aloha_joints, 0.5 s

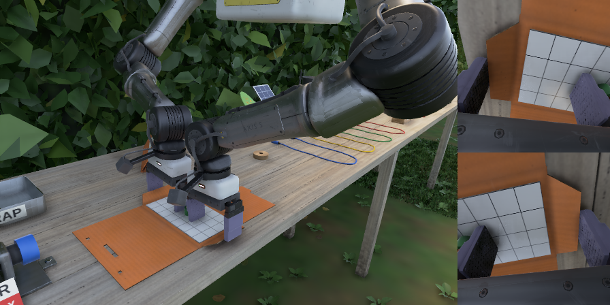R joints 41 5 -92 82 40 -83 74, 344 60 20, 1 -8 -100, 16 -98 8, 94. L joints 44 44 -99 107 42 -70 -93, 320 211 21, -1 8 -100, 16 -98 -8, 94. Torso joints 506. Base. Camera 634 655 377, -57 -74 -35, -80 60 5
[0.773, 0.764, -1.732, 1.872, 0.733, -1.221, -1.629, 1.00, 0.710, 0.091, -1.609, 1.440, 0.701, -1.453, 1.300, 1.00, 0.506, 0.000, 0.000, 0.000]

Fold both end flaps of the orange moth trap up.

[0.757, 0.846, -1.720, 1.893, 0.740, -1.090, -1.680, 0.59, 0.699, 0.168, -1.581, 1.504, 0.717, -1.383, 1.268, 0.61, 0.506, 0.000, 0.000, 0.000]
